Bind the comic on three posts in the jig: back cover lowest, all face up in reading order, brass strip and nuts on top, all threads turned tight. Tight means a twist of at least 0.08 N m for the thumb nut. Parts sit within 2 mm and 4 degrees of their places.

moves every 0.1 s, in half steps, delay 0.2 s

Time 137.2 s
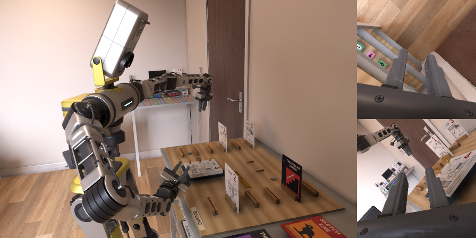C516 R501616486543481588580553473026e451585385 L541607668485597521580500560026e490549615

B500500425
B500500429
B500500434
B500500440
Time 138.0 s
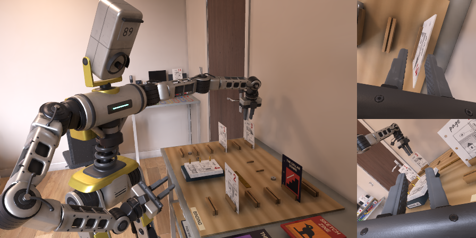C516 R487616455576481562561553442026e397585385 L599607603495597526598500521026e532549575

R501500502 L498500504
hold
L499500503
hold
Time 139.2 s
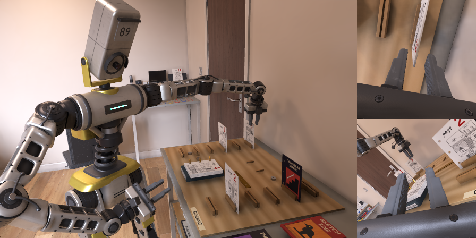C516 R485616453578481559559553439026e394585385 L601615599497596526598498519026e532552577

hold
hold
L500500500500500500474
hold
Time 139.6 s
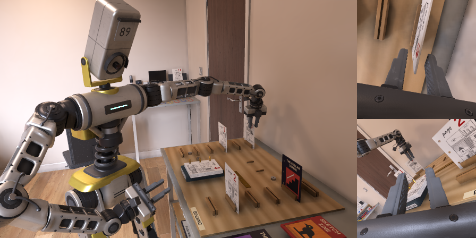C516 R485616453578481559559553439026e394585385 L601617600497596526598498519026e532552577

hold
hold
L500496500
L500480500
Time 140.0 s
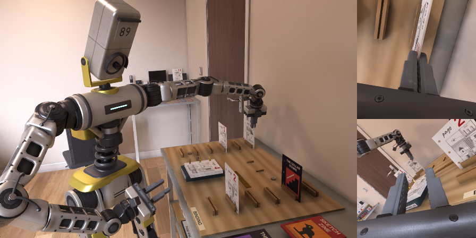C516 R485616453578481559559553439026e394585385 L601617600497596526598498519002e532552577

L497462495
L484452477499502503500
L469454456499506506500
L457464435498512508500
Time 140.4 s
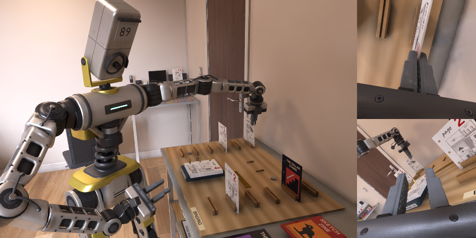C516 R485616453578481559559553439026e394585385 L600610597497597526598498518002e530550580

L450476420499514513500
L445480414499514513500
L445482414499514513500
L444482415499512513500
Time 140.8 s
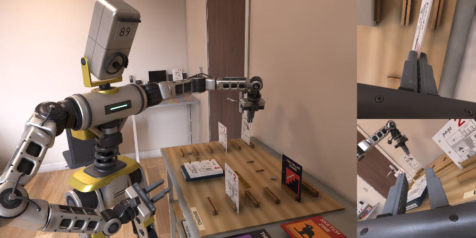C516 R485616453578481559559553439026e394585385 L589603581493596526600505508002e524551587

L444482415497512514500
L444482412497514514500
L444482412497514514500
L444482412497514514500
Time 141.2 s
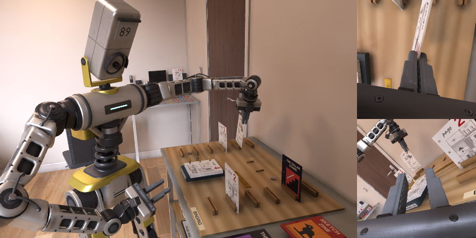C516 R485616453578481559559553439026e394585385 L577599563487596526599514498002e524550587

L445482414497514514500
L445480414499514513500e519482472
L444480412499514513500e523476467
L445480414496514512500
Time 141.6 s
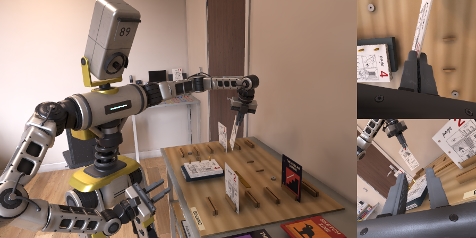C516 R485616453578481559559553439026e394585385 L565595544481594527597523487002e527548583

L445480414497512514500
L445482414499512513500
L445482414498514511500
L445480414496514512500
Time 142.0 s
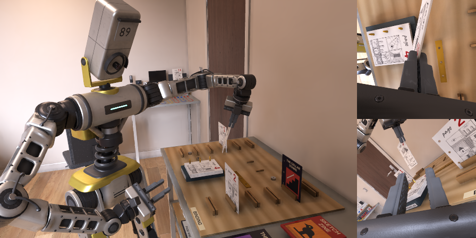C516 R485616453578481559559553439026e394585385 L553590525476593529592531478002e533543573

L446480416499514513500
L446480416499514513500e521468429
L445480417498514511500e514458429
L446478416498512511500e511464424
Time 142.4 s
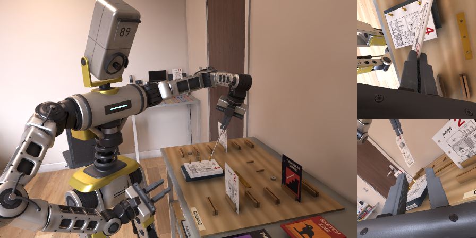C516 R485616453578481559559553439026e394585385 L541586506471591531586539467002e539538559

L446478416499512513500e510478420
L446480416497514514500e506482418
L446480416496514512500
L446480416498514511500
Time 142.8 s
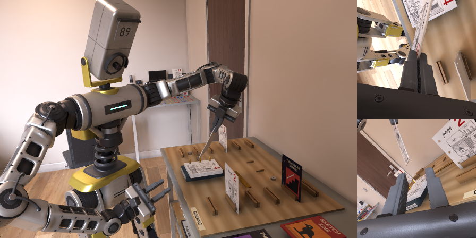C516 R485616453578481559559553439026e394585385 L530582490467588533580545460002e540533546

L446480418498512511500
L449482423498512511500
L457484435498512508500
L475490461
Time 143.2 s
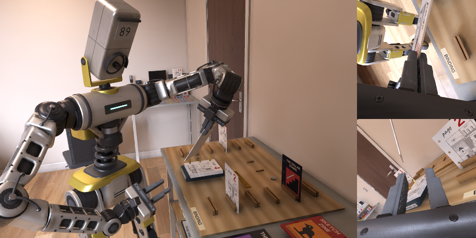C516 R485616453578481559559553439026e394585385 L517577469462585536570552450002e539530522

L493496486
L500500500
hold
hold
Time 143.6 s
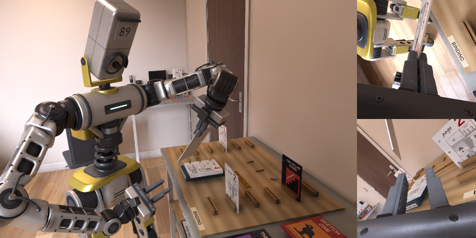C516 R485616453578481559559553439026e394585385 L514576464462585537567553448002e537530516

hold
L501500502
L503500501
hold
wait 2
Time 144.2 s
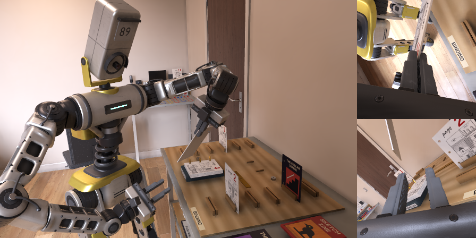C516 R485616453578481559559553439026e394585385 L514576464462585536567553448002e538530517

B500500504
B500500513
B500500527
R501500502 L501500502 B500500540
L501500504 B500500552
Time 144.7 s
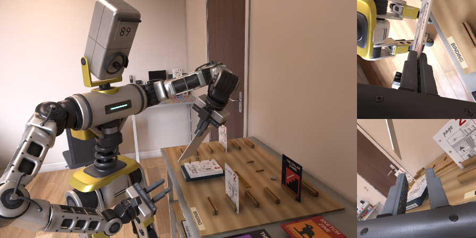C516 R486616454577481561560553441026e399585384 L515576467461585536569553450002e537530521

R501500502 B500500561
L501500502 B500500568
B500500572
B500500573
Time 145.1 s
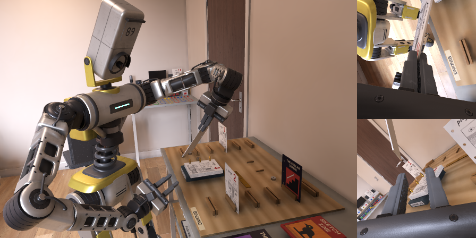C516 R494616466565481573569553452026e421585382 L520576483456585528576553462002e532530542

B500500571
B500500566
B500500558
B500500548
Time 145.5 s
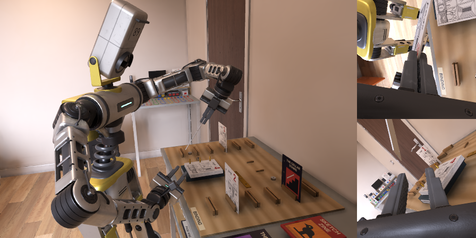C516 R500616482548481586578553468026e447585384 L522576505450585518583553480002e521530565

B500500536
L501500497 B500500523
hold
R501500497
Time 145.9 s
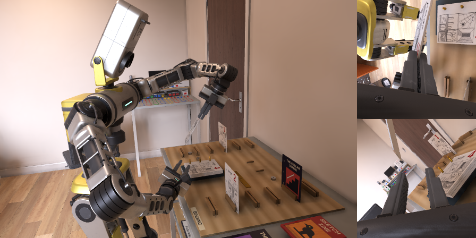C516 R502616492537481591582553478026e459585387 L521576517448585511585553490002e514530574

L499500498
hold
hold
R501500516500494500500 L501516497
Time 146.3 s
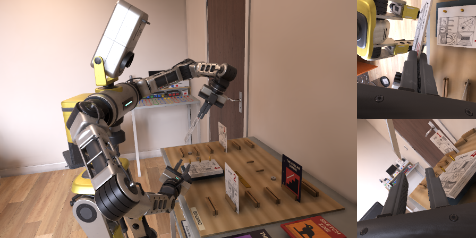C516 R502616493535481592582553479026e460585388 L520576518448585511585553492002e513530575

R503498537500488500500 L501532494
R506498554500486500500 L501548494500502500500
R507496563500484500500 L501554494
R509494559500488500500 L501548494500502500500
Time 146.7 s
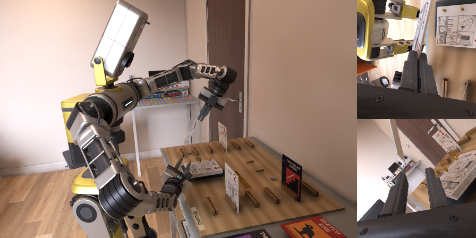C516 R503616497531481593583553483026e464585390 L520579518448585511585553492002e513532575

R510492549 L501536494
R507492539 L501518497
R506496530
R504498517 L498500501
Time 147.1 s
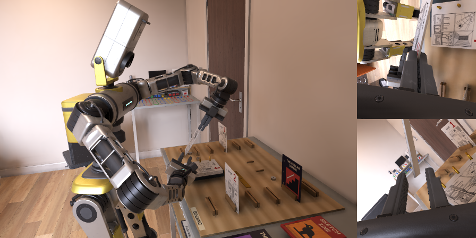C516 R505614510523481595584553490026e472589399 L521590517448585512584553490002e515537574

hold
L500500500
R500500500500500500474
hold
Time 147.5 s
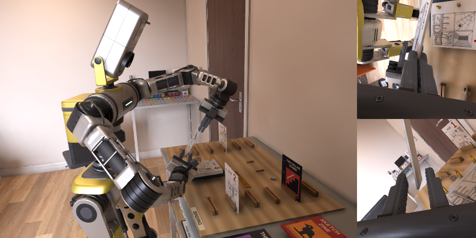C516 R505614513524481595584553490026e473590401 L520590517449585511585553490002e515537574

hold
hold
hold
L500500500500500500500
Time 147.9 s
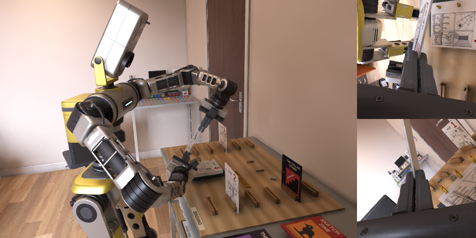C516 R505614513524481595584553490001e473590401 L521590517448585511584553490002e515537574

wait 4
L499500498
hold
hold
hold
L500500500500500500525
hold
hold
hold
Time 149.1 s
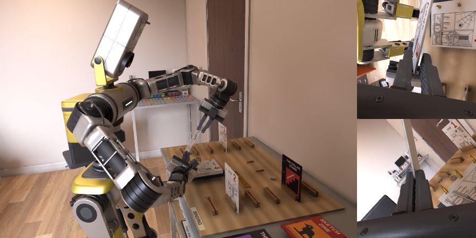C516 R505614513524481595584553490001e473590401 L520590517448585512584553490026e515537574

L503496498
L508488497
L512480496
L518472497
R502502499499500506500 L520470501499500498500
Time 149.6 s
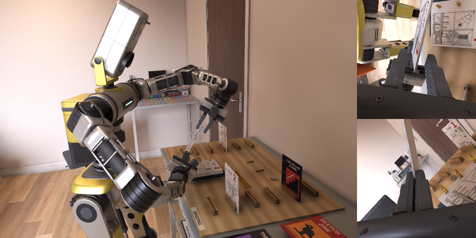C516 R505614513524481595584553490001e473590401 L521589516448585512584553490027e515537573

R504504499499500516500 L517474507495498496500
R506508501498498526500 L510492518493496493500
R507510503497498534500 L495520528490494490500
R508512502496500537500 L485538535488492489500e479508568
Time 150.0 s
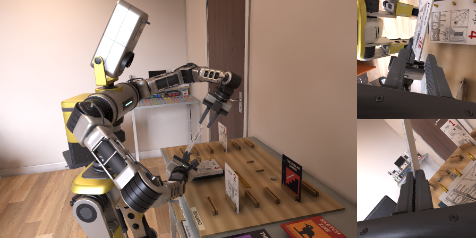C516 R506614513525484595579560490001e473589400 L525583517450586509585551490027e514535574

R508510502497500538500 L482542537486494487500
R508510502499500537500e513484501 L482542537486494487500
R507512500498500536500 L483542536486494487500
R507512500496498537500 L483542536489492488500
